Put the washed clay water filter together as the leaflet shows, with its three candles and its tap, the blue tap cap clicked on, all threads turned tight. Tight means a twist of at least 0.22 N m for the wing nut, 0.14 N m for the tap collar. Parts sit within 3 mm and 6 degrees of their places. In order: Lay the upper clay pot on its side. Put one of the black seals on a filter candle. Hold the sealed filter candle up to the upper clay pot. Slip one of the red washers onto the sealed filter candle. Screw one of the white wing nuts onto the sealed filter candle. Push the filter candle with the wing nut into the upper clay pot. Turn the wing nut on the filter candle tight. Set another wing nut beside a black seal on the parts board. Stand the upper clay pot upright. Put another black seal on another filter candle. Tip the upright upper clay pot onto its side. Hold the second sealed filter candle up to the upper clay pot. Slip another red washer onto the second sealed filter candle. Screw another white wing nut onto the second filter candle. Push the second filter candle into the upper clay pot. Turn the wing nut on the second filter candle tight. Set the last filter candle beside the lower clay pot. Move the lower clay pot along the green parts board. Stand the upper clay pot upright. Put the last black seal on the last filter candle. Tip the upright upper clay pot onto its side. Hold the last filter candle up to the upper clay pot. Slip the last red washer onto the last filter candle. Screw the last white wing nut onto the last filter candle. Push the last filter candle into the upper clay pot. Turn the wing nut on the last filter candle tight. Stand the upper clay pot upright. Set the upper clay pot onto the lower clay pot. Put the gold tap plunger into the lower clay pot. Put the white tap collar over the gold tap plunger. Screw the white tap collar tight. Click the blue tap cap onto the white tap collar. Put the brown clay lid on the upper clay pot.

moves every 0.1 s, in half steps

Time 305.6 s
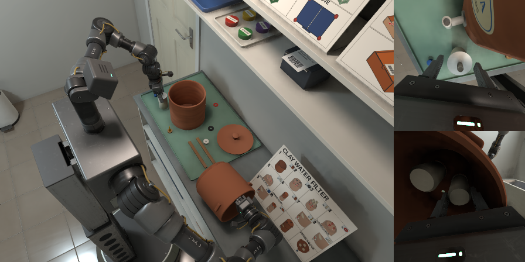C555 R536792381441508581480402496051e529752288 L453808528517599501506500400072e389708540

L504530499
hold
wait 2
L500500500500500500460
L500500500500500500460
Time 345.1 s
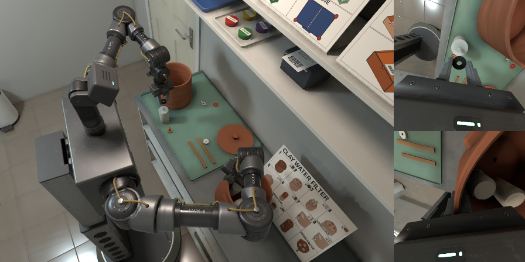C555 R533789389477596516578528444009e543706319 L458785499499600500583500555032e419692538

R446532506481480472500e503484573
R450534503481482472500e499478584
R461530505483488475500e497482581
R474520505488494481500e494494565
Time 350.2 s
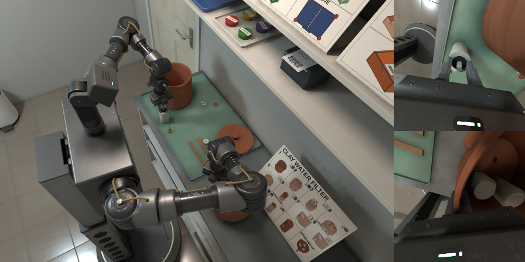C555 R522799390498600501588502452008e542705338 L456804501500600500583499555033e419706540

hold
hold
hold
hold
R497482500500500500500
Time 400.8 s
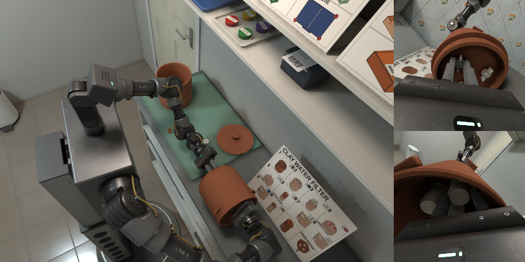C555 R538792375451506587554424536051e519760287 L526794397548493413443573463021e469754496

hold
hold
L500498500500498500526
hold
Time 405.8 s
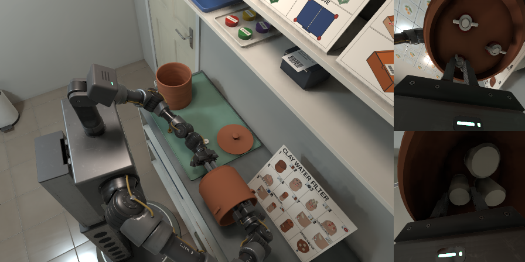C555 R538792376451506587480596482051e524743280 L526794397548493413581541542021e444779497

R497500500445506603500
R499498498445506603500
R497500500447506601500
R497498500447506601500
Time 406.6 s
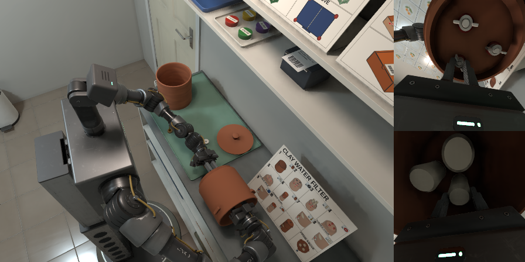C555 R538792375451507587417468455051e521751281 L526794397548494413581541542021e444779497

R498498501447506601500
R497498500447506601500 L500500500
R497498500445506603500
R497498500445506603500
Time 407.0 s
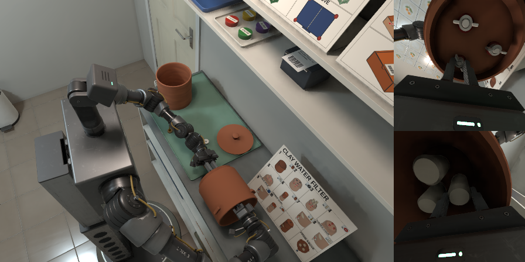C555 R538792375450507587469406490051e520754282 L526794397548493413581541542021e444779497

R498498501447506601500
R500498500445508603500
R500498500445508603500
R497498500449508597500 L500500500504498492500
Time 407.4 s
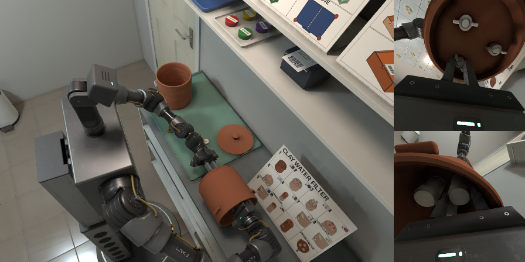C555 R538792375450507587537412528051e520758286 L526794397548493413582540542021e444779497

R497498500454506588500 L500498500515496471500
R499498498465506570500e498506504 L500498500527496449500e513484507
R500498500480504540500 L502498499538494431500
L500500500542492420500
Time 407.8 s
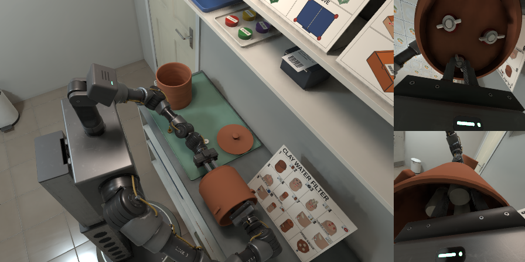C555 R538792375451506587568441543051e519760287 L526794397548493412588499548021e446776498

L499500498545492415500
L499500498544492413500e518482507
L500500500544492413500
L502500499544492413500
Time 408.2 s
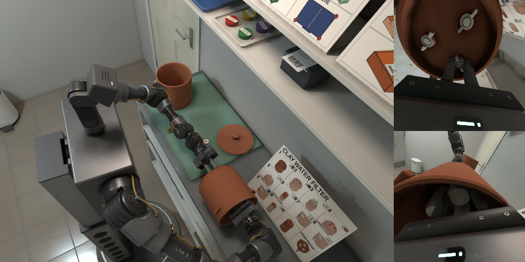C555 R538792376451507587568441543051e519760287 L525794397548493412566436541021e450773499

L502498499544492413500
L499498498544492416500
L499498498538492425500e517484499
L502498499531494436500
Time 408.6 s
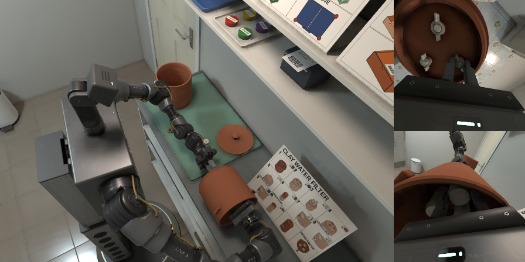C555 R538792376451506587568441543051e519760287 L525794397548494413520404518021e453769500

L502498499529496440500
L502498499529496440500
R499498498501498502500 L500498497530494441500
L502498499529496442500
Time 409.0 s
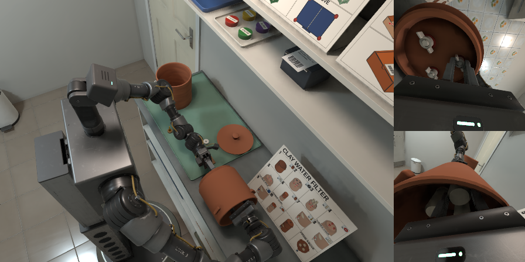C555 R538792376451506587568441543051e519760287 L525794397548494413480402496021e455767500

L502498499529496442500
L502498499527496446500e515486496
L500498497520496460500
L502498499514498472500
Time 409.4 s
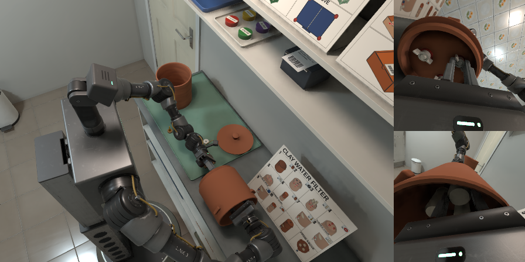C555 R538792376451506587568441543051e519760287 L525794397549493413451416479021e458764500

L500498497511498479500
L500498497510498480500
L500498497508500481500
L500498497508500481500
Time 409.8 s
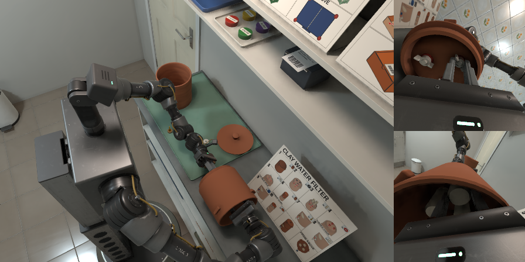C555 R538792376451506587568441543051e519760287 L526794397548493413440425473021e459764499

L500496497510498480500
L500496497510498480500
L500496497510500480500
L500496497510500480500
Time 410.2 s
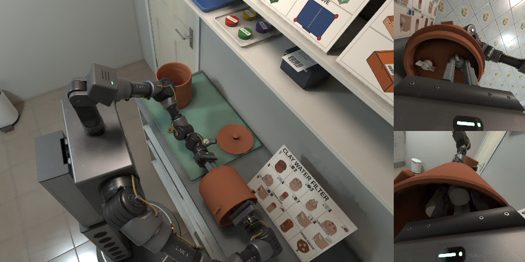C555 R538792376451506587568441543051e519760287 L526794397549493413431435467021e459763499

L500496497510500480500
L500496497510498480500
L500496497511498479500
L500496497511500479500
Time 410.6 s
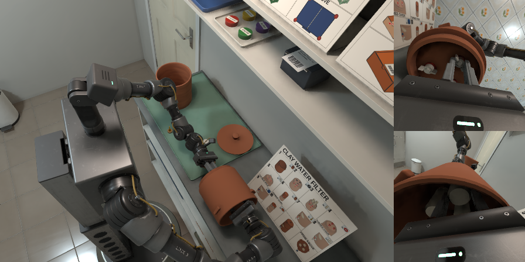C555 R538792376451506587568441543051e519760287 L526794397549493413424448462021e460762499

L500496497510500480500
L500496497510500480500e510492497
L500496497510498480500
L500496497510498480500
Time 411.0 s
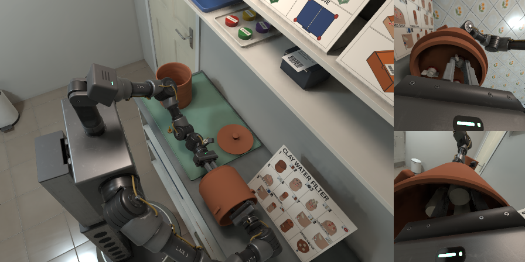C555 R538792376451506587568441543051e519760287 L526794397549493413419461457021e461761499

L500496497510500480500
L500496497511500479500
L500496497511498479500
L500496497509498478500
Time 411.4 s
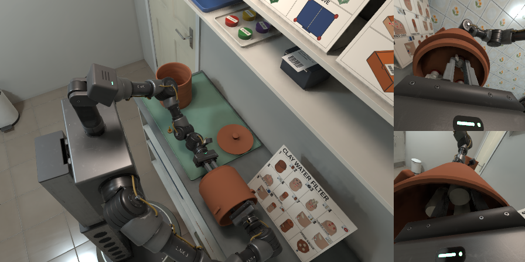C555 R538792376451506587568441543051e519760287 L526794397549494413415473455021e462760499

L500496497509498478500
L500496497511498479500
L500496497511498479500
L500496497510500480500
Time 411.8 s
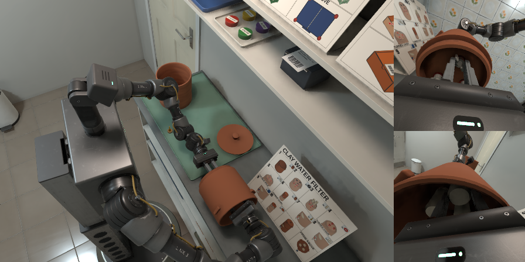C555 R538792376451506587568441543051e519760287 L526794397549493413413490452021e463760498

L500496497510500480500
L499500498496500505500
R499498498503500500500
hold
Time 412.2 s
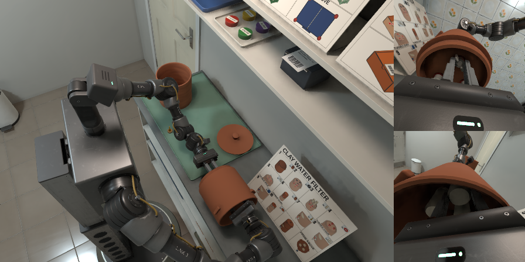C555 R538792376451506587568441543051e519760287 L526794397548493413413490452021e463760498

hold
hold
L499500498505498491500
L499500498511498481500
L500500500515498473500
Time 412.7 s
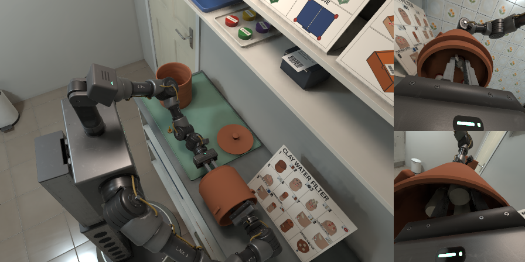C555 R537792376451506587568440543051e519760287 L526794397548493413413498452021e463760498

L500500500515498473500
L500500500511498479500
L500500500507498487500
L500500500505500491500
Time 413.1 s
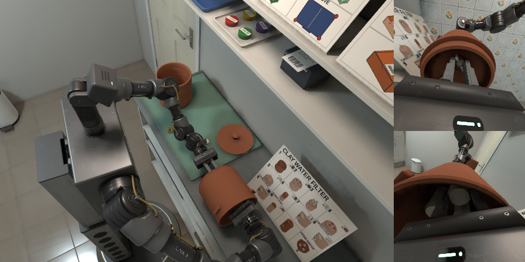C555 R537792376451506587568440543051e519760287 L526794397549493413414512451021e464759498

L500500500505500491500
L499500498505498491500
L499500498505500491500
hold
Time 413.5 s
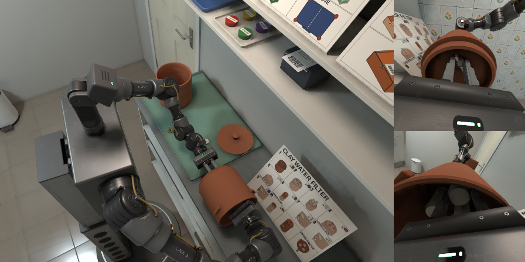C555 R537792376451506587568440543051e519760287 L526794397549493413414517451021e464759498

hold
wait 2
R500500500500500500510 L500500500502500499526
R500500500500500500507
hold
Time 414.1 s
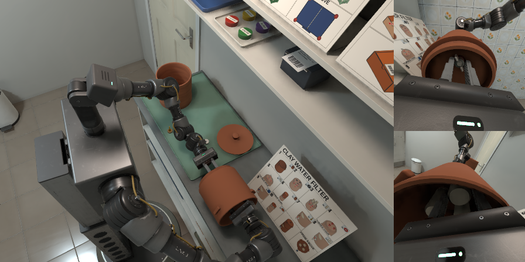C555 R538792376451506587568440543059e519760287 L526795397549493413415518451032e464759498

hold
hold
hold
R506498488 L491500515
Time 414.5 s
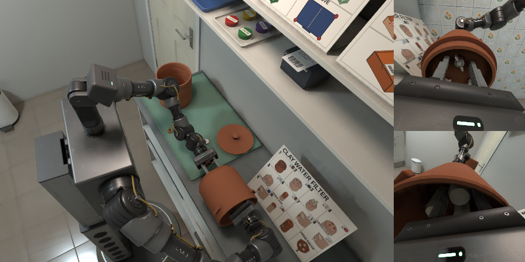C555 R538792375451506587568440543058e519760287 L526794397548493413415518451047e464759498

R517496467e514470492 L478502540
R528496448e524450489 L464502568496500521500e470472559
R534496439e531438491 L457500589491500555500e453454587
R534494436e533436497 L456494594487498581500e439442598
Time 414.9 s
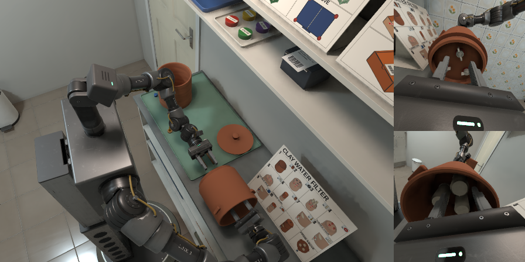C555 R544791365451506587568440543058e524752286 L518795411549502413413495450047e458754508

R534494439e531440504 L459488587485496589500
R532488443506500488500 L464482581485492592500
R529478445519498463500 L467480576485488592500
R525464450532496440500 L467480576486482594500
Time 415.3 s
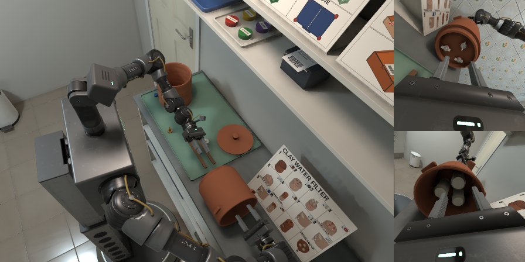C555 R550788354451506587557427537058e528740285 L511792427548523415438440449047e446740525

R521452459540494424500 L466478574487476591500
R516448468544494416500 L466476574488472590500e456414544
R510450477544494413500 L469478574490468589500
R501466494534496433500 L470478573490464586500
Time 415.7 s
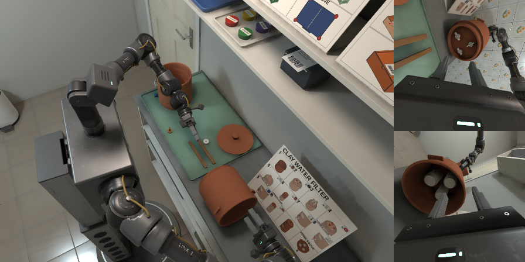C555 R553778348451507587505401511058e526732277 L504787442544544422496414450047e437724534

R492484516519498465500 L470478576492458585500
R486498528 L469476577492454582500e456430521
R488500527 L469476577493450579500
R492500516 L469478577494446578500
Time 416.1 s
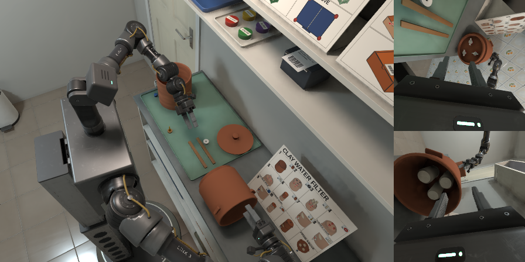C555 R551777352451507587497400506058e524732274 L497782457539562432557426465047e427711538

R495502506 L469478577496442576500
L469476577498440572500e466440506
L469476577500436568500
L469476577503432566500e471462502
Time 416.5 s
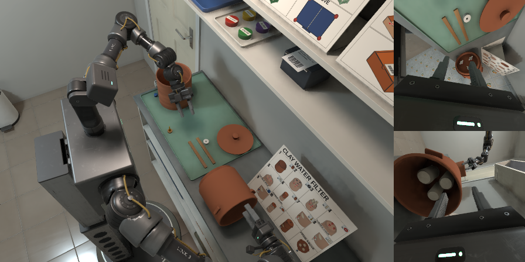C555 R550778353452507587497400506058e524733274 L490778473531577445593463501047e419700540

L467476578503430563500e473472501
L467476581505426559500
L467476581507424555500
L468474580509422551500
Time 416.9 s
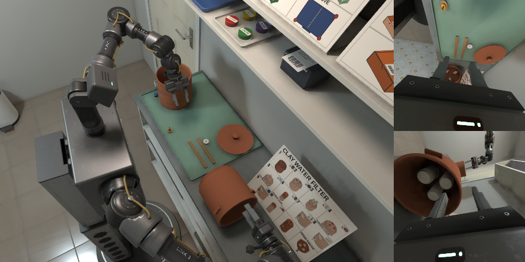C555 R550777353452507587497400506058e523734274 L483773489522589461587500549047e413694540

L468474580512420549500
L467474581514418545500
L465476582516416541500e497462492
L465474585518412537500
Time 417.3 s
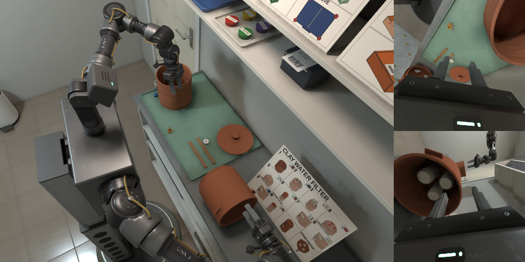C555 R550777353452507587497400506058e523734274 L476768505512597479543514589047e411688539

L465472585520412533500e500460490
L467474578520420525500e500466490
L471476570520430520500
L479482554518446514500
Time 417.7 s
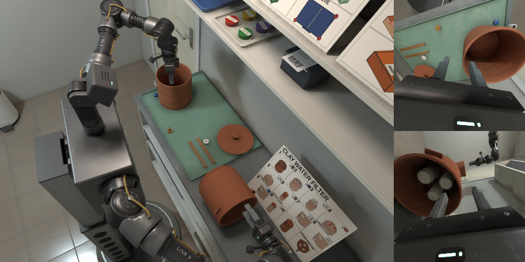C555 R550777353451507587497400506058e524734274 L469763520502600495490505599047e410682537

L485488539513462510500
L491492525506478505500
L496496511504490502500
hold
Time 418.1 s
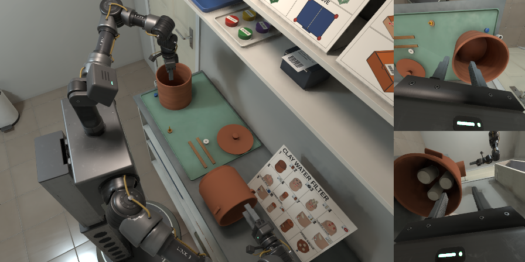C555 R550778353451507587497400506058e524734274 L467762524499600500476500597047e410681537

hold
hold
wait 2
R500500500500500500470
hold
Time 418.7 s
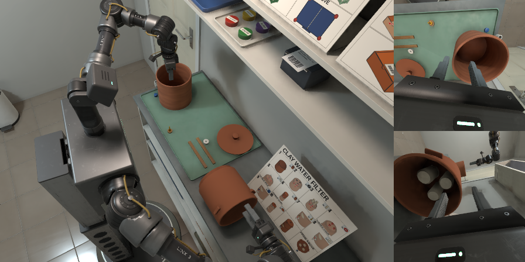C555 R550778353452507587497400506058e524734274 L467762524499600500476500597047e410681537

hold
hold
hold
hold
R498498501
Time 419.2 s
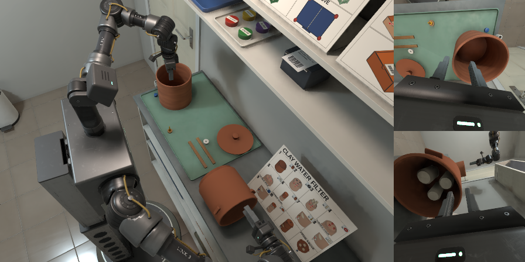C555 R550778353452507587497400506028e524734274 L467762524499600500476500597047e410681537

R493498510
R487498523500502500500
R478500540
R470500553
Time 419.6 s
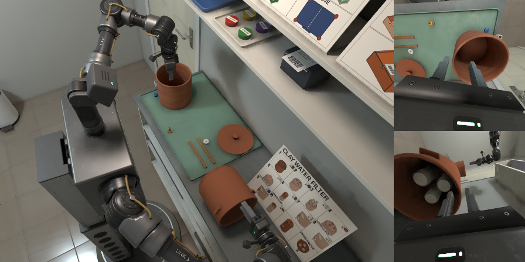C555 R547777358452507587497400506028e522736273 L467762524499600500476500597047e410681537

R465504562
R466504567
R469506562
R472504552
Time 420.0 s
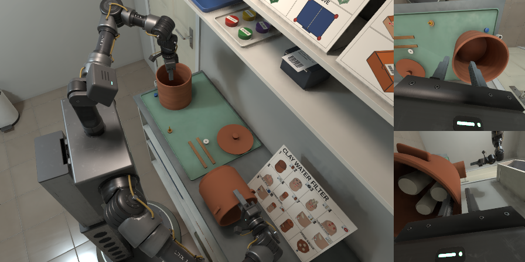C555 R540778371452507587497400507028e520744274 L467762524499600500476500597047e410681537

R479504539
R487502525e500506503
hold
hold
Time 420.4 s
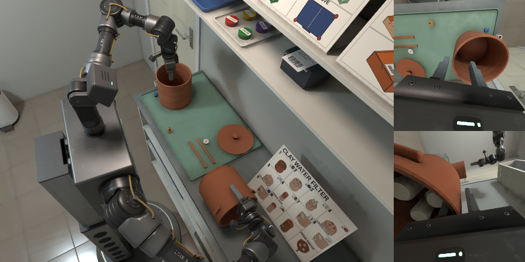C555 R538779376452507588497400506028e519746275 L467762524499600500476500597047e410681537

R499502498
hold
R500500500
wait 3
R502500499
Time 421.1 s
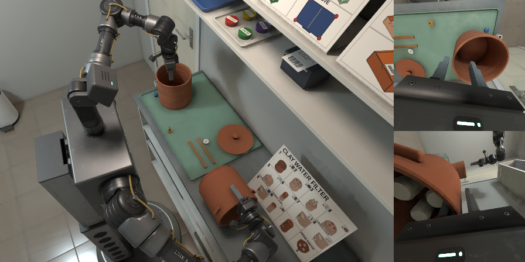C555 R538779375452507588497400506028e519746275 L467762524499600500476500597047e410681537

hold
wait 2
R498500501500500500472
hold
R500500500
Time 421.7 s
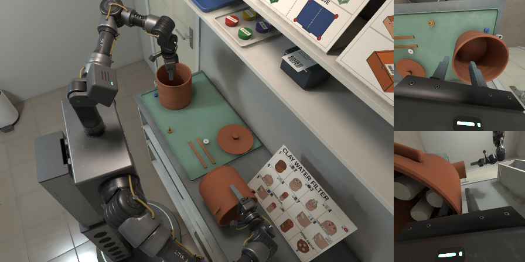C555 R538779376452507588497400506025e520746275 L467762524499600500476500597047e410681537

hold
hold
hold
hold
hold
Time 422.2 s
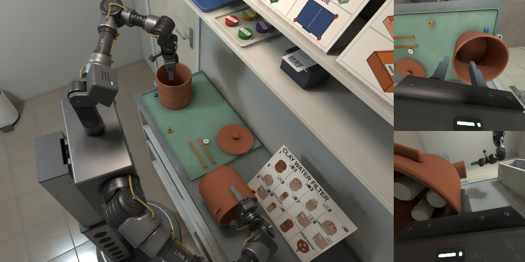C555 R538779375452507588498400507009e520746275 L467762524499600500476500597047e410681537

R493494513494500492500
R485488529486500488500
R475484547477500483500
R470484559470502480500
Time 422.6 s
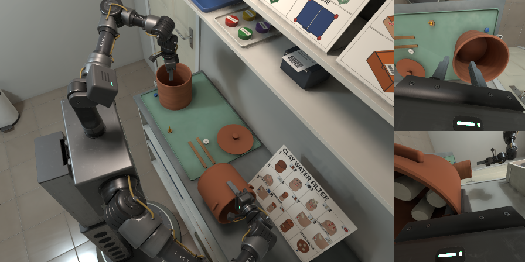C555 R534777381453521586491402518009e521744275 L467761523499600500476500597047e410681537

R469488564469502479500
R469492564467500480500
R472490562470500480500
R475484557471500482500
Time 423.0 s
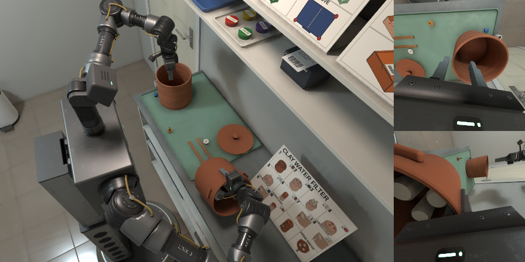C555 R527775395458546578479411541009e527739282 L467762524499600500476500597047e410681537

R496476544471498482500
R524468527471498482500
R558466506474500480500
R578474493479500483500e530434542
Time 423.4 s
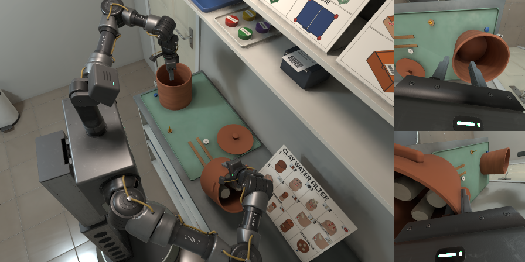C555 R534774399464566566469425559008e535731294 L468762524499600500476500597047e410681537

R573478487478494484500
R552492495474490482500
R512510516475484481500
R476526534477480483500
